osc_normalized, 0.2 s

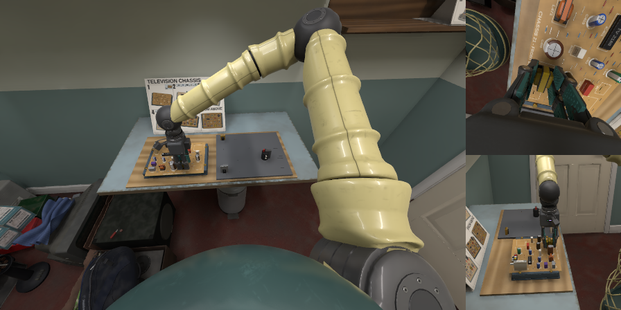R 662 -44 70, 0 0 -100, 94 -35 0, 29. Camera 123 -34 627, 63 -29 -72, -42 -91 0

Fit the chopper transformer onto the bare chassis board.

[-0.002, 0.006, -0.028, 0.000, 0.000, 0.000, 0.99]
